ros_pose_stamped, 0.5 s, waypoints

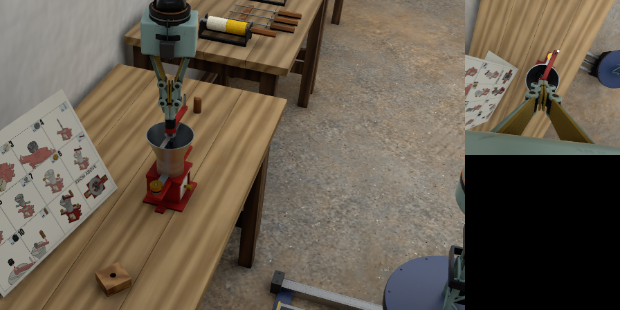R 896 342 271, 0 0 -100, -96 -27 0, 0. Camera 446 1470 1078, 20 -77 -61, -95 -29 6
pose: {position: {x: 0.8960, y: 0.3417, z: 0.2711}, orientation: {x: 0.796, y: -0.606, z: -0.001, w: 0.000}}
gripper: {position: 0.0000}

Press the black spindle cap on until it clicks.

pose: {position: {x: 0.8958, y: 0.3416, z: 0.2551}, orientation: {x: 0.796, y: -0.606, z: -0.001, w: 0.001}}
